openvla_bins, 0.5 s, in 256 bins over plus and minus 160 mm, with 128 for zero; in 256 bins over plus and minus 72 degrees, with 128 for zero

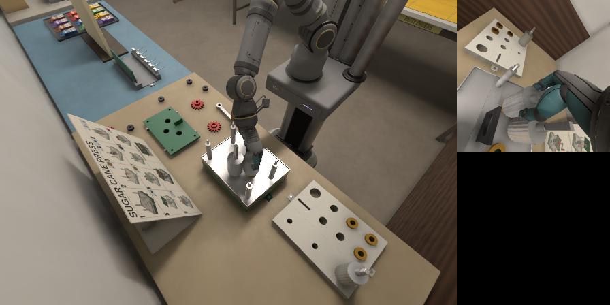R 75 16 653, 0 55 83, 28 80 -53, 45, tips 12 12 105, 17 71 108, 3 68 105. Base. Camera 718, -1 -55 -83

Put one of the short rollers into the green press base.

128 131 130 128 128 128 94 128 128 128 128 128 128 128 128 128 128 128 128
